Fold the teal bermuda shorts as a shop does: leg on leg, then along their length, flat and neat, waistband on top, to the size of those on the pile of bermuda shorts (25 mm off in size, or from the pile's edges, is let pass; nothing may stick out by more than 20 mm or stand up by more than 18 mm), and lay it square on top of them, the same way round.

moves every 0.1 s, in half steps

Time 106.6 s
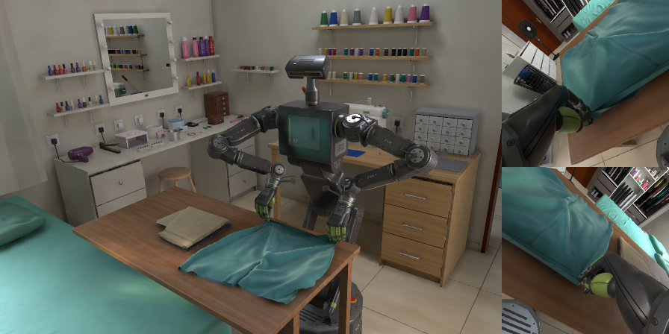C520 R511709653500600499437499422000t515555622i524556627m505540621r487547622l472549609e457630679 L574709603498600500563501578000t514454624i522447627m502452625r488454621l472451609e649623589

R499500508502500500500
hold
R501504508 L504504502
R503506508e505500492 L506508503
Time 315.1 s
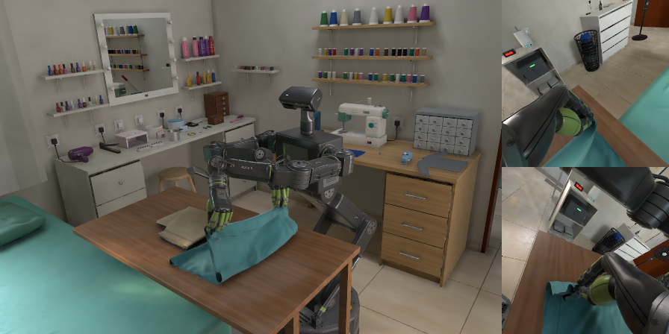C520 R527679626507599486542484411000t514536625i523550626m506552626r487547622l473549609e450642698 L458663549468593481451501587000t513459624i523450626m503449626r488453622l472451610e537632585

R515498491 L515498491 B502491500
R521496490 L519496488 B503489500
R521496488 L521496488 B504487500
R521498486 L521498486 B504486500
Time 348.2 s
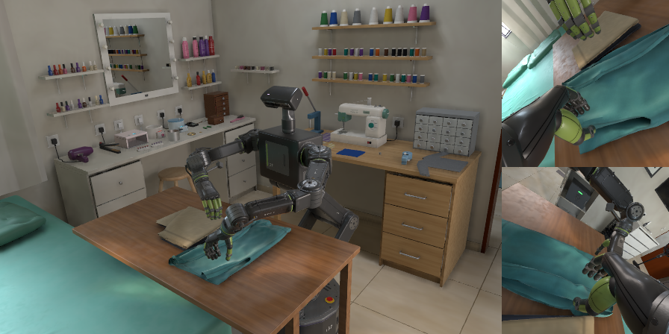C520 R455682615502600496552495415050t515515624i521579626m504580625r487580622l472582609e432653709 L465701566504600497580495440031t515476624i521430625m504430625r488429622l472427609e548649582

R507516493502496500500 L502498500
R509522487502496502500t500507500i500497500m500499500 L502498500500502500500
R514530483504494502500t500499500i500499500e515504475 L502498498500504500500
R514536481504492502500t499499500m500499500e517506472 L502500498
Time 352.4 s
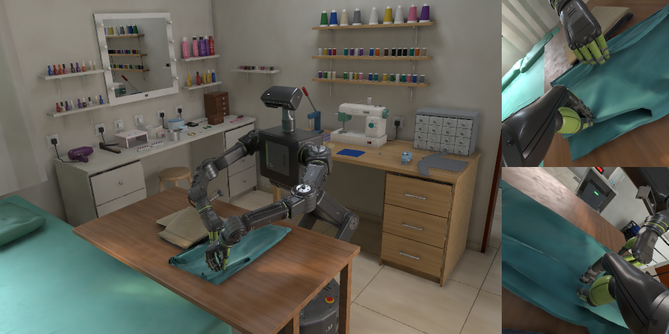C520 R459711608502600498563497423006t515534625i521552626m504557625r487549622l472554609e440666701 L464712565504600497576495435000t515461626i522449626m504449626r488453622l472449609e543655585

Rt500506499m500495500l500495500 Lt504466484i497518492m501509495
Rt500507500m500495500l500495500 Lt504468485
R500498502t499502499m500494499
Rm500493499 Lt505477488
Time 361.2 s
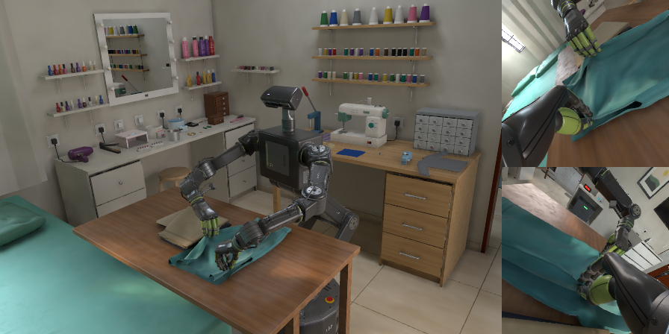C520 R454702611513598485562480424000t517536624i524551626m504551625r488547622l472549609e437667708 L471708560492599507577511437000t515460625i521448626m503451626r488453622l472451609e552656582

R484510515492500495500 L504498500
R484512515492500495500 L504498500502500502500
R484512515494500495500 L502498502502498502500
R487510513494500495500 L502498504502498502500
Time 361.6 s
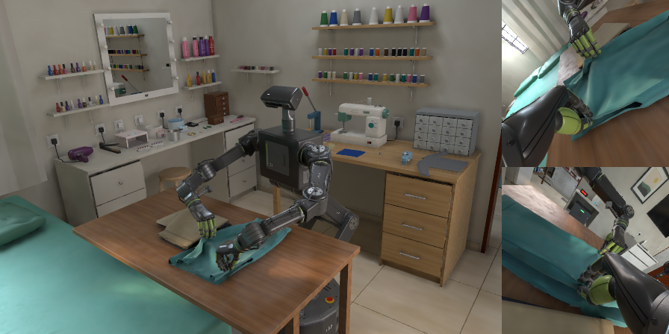C520 R450705613516597480561474425000t517536624i524551626m504552625r488547622l472549609e436671712 L472708560490599508577513438000t515460625i521448626m503451626r488453622l472451609e553657582

R491506509
R493502507498500498500
hold
hold
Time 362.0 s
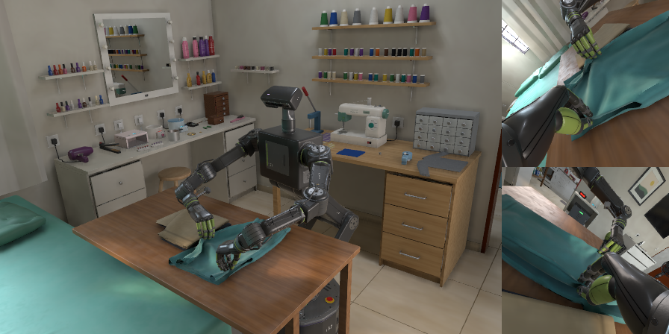C520 R449706614518596479561473426000t517536624i524551626m504552625r488547622l472549609e436673714 L472709560489599509577514438000t515460625i521448626m503451626r488453622l472451609e553657582

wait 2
R500498504
R497500506
R495504508
R495506508
R493506507
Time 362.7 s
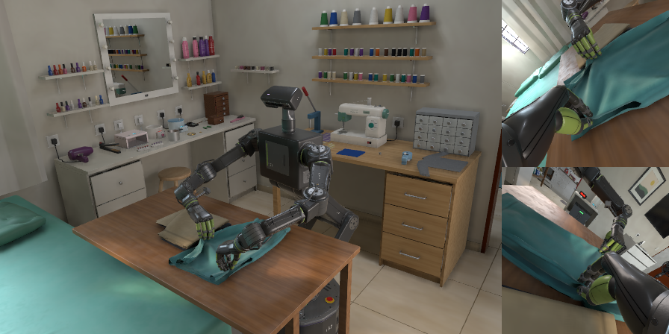C520 R448707615518596479561473426000t517536624i524551626m504552625r488547622l472549609e436673714 L472708560489599509577514438000t515460625i521448626m503451626r488453622l472451609e553657582

R493504507
R495504508
hold
hold
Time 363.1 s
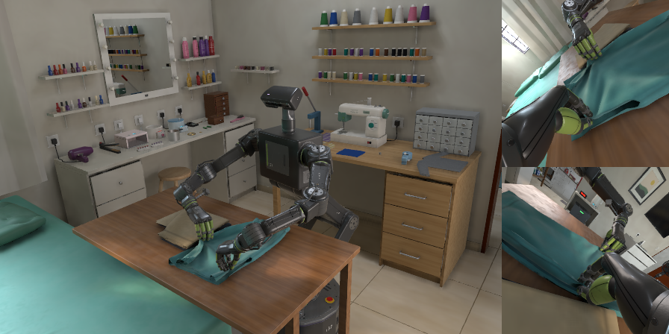C520 R447709615518596479561473426000t517536624i524551626m504552625r488547622l472549609e436674715 L472708560489599509577514438000t515460625i521448626m503451626r488453622l472451609e553657582

hold
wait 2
R500496504500500502500t501527488i496486494m500493496r499501500l500502500
R500494502502500502500t500513495i497497498m500502499r499509501l499508501
R500494502504500502500t499495499i499512500m500513500r500516500l499519501
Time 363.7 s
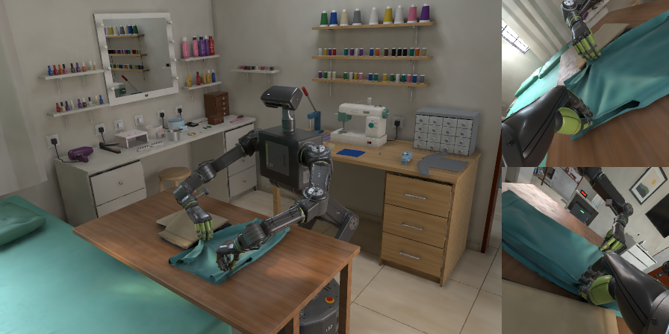C520 R447708615517597480561474425001t516538624i521553626m504555626r487552622l471553610e436673715 L472708560489599509577514438000t515460625i521448626m503451626r488453622l472451609e553657582

R502494500504500504500t499487500i500518500m500514499r500519501l500520500
R504492500504500504500t499483501i500518499m500515499r501512499l501514499
R504492500504500502500t499489501i499510499m500508500r500509499l501507499
R502494502504500502500i499502500l501503500
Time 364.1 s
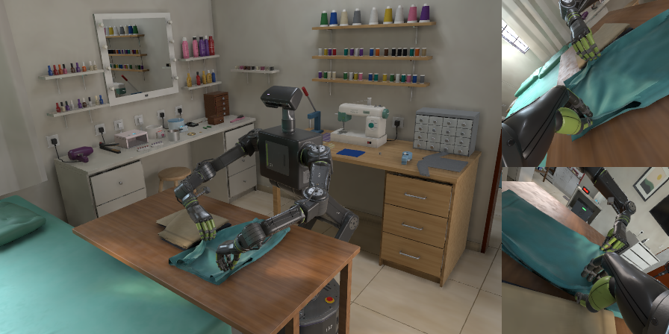C520 R448707615515597482562477425031t515524624i521571625m504570625r488567622l472570609e436672714 L472708560489599509577514438000t515460625i521448626m503451626r488453622l472451609e553657582

R502494502504500502500t500499500i500499500r500503500
Rm500499500
hold
hold
R502492502500502502500t500495500i500505500m500505500r500505500l500506500 L502496502500498502500
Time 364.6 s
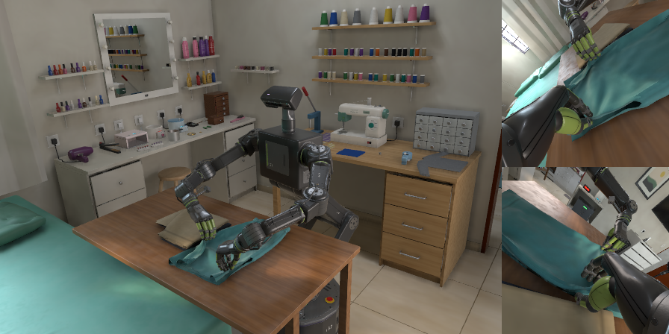C520 R448707615513598484562479424031t515523624i521570625m504570625r488571622l473572610e436671713 L472708560489599509577514438000t515460625i521448626m503451626r488453622l472451609e553657582

R502484502502506502500 L502496502500496502500
R502474500504508502500e492478499 L502498502498492502500
R500468498506510505500 L502498504496488502500
R501464494505512507500 L502498504496484502500
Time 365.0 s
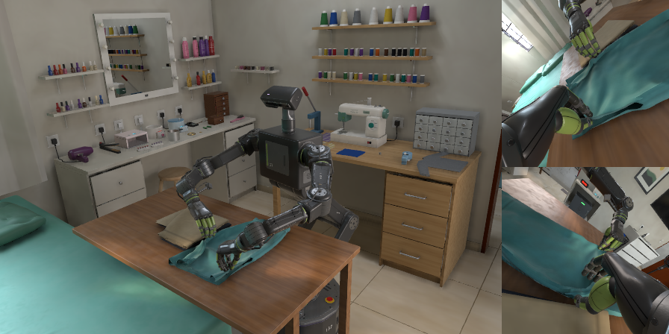C520 R448702615510599486558483421041t515519624i521575625m504575625r488575622l472578610e434667713 L472708560487599507580514442000t515460625i521448626m503451626r488453622l472451609e557657581

R501468492507514507500 L502496504496482502500
R499474486505516509500 L502496504496480502500
R496480480503516510500 L502496504494480503500
R491484473503514512500 L502498502494482503500
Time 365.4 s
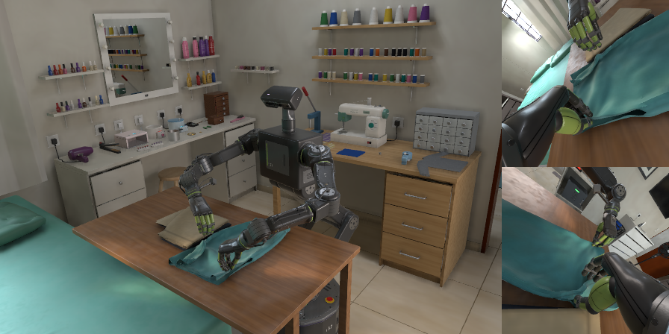C520 R447697611503599490550490414041t515518624i521575625m504575625r488576622l472578610e434662710 L472708560485599501588514454000t515460625i521448626m503451626r488453622l472451609e565657580

R487486469503514512500 L502498502496482504500
R487490467503514510500 L500498504496484502500
R487492469503512508500 L502498504496486502500
R490494477501508506500 L500496504498490502500
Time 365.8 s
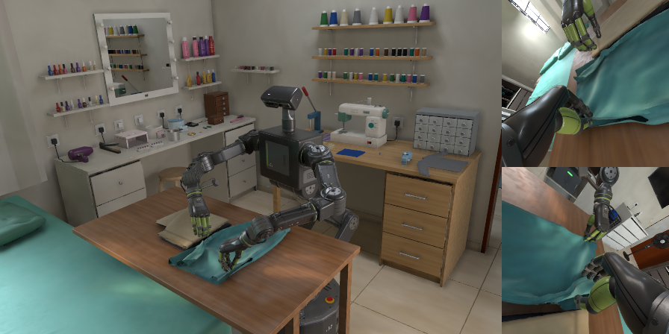C520 R444695604494600492542496409041t515518624i521575625m504575625r488576622l472578610e436657703 L472708560484599496592514464000t515460625i521448626m503451626r488453622l472451609e569656580

R493498487500504504500 L502496502498494502500
R497498494500502502500
hold
hold
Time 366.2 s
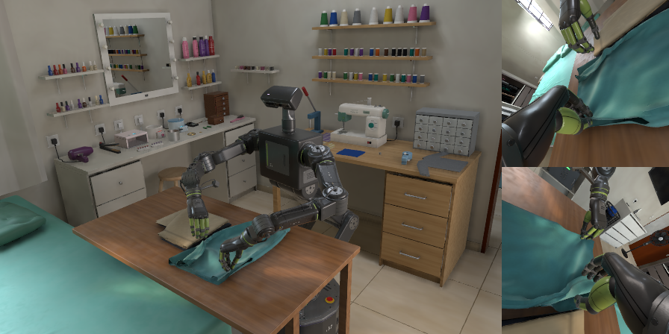C520 R443695602492599493540497408041t515518624i521575625m504575625r488576622l472578610e438656701 L472708560483598495593514466000t515460625i521448626m503451626r488453622l472451609e571656580

hold
R497498506 L498498504
R495498510500502500500 L493498507 B500500503
R491496513 L487498511500502500500 B500501507
R486496519500504500500 L479496514500504500500 B500501510
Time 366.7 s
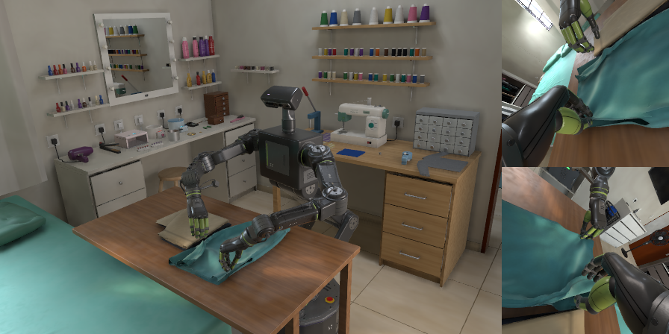C520 R443695602492599493540497408041t515518624i521575625m504575625r488576622l472578610e437656701 L472709560483598495593514467000t515460625i521448626m503451626r488453622l472451609e571656580

R482498522498506502500 L472496517500504500500 B500501512
R477498528498506502500 L468496521500506500500e466496501 B500501515
R475498532500506500500e483496526 L463496524498508500500 B500502518
R471498533500508498500 L459496526498508500500 B500502520
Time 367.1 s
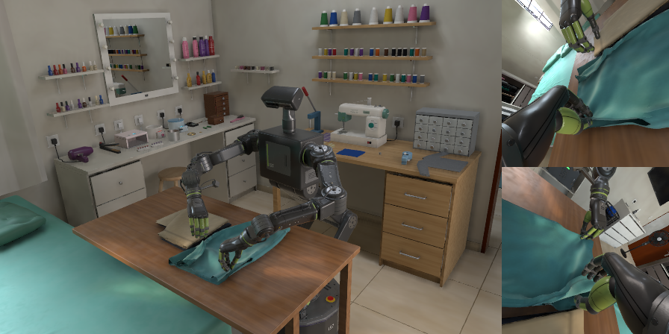C520 R442695602491599492540496408041t515518624i521575625m504575625r488576622l472578610e434656702 L471708560483598495593514467000t515460625i521448626m503451626r488453622l472451609e570656581

R468496535500508500500 L457498528500508500500 B500502521
R468498539500508500500 L453498529500508500500 B500502522
R466498539500510500500 L453496529500508500500 B500503522
R466498539500510500500 L453496529500508500500 B500503523
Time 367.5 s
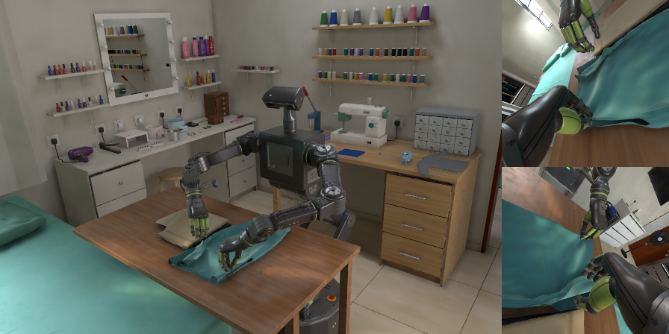C520 R443695602492599493539497408041t515518624i521575625m504575625r488576622l472578610e431657701 L471709560484599495593514467000t515460625i521448626m503451626r488453622l472451609e569657583

R468496539500508500500 L455496530500508502500 B500502523
R468498537500508500500 L457498528500508502500 B500502522
R468498535500508500500 L457498528498508500500 B500502520
R473498529500508500500 L461498524498508500500 B500502517
